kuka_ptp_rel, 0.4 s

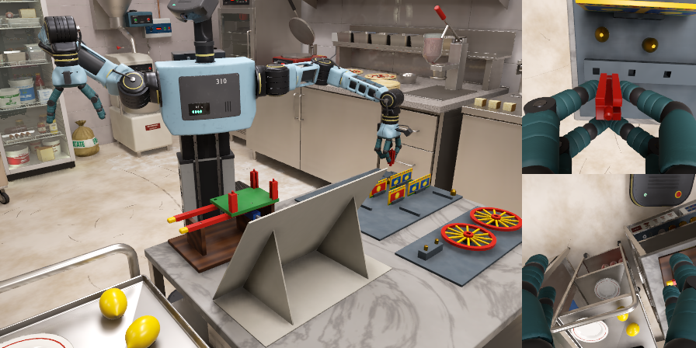R joints 44 132 -20 125 -48 97 104, 262 -393 365, 0 0 -100, 0 100 0, 112, tips 19 -66 131, 19 66 131, -19 66 131, -19 -66 131. L joints 89 129 -104 97 -92 76 -97, 155 647 85, 0 1 -100, 41 -91 -1, 12, tips 18 14 130, 19 -14 130, -19 -6 127, -19 5 127. Torso joints 718. Base. Camera 1523 -227 645, -90 25 -37, 28 96 -2

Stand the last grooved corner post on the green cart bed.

R: PTP_REL {A1 0.01, A2 0.02, A3 0.05, A4 -0.01, A5 0.04, A6 0.03, A7 0.01}
L: PTP_REL {A1 -0.78, A2 -3.43, A3 6.40, A4 16.45, A5 0.35, A6 7.08, A7 30.19}
L: GRIP(0.0)
